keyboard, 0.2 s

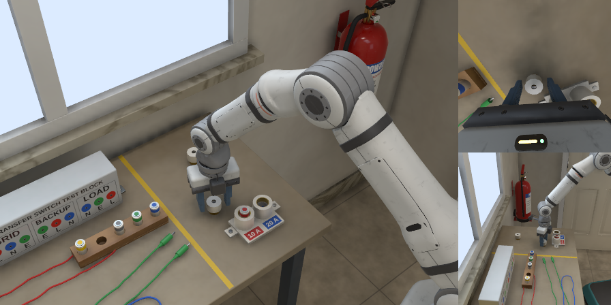R -32 1017 841, 1 100 0, 96 -1 30, 52. Camera 1047, 0 71 70, 100 0 0

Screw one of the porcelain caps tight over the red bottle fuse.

> f1
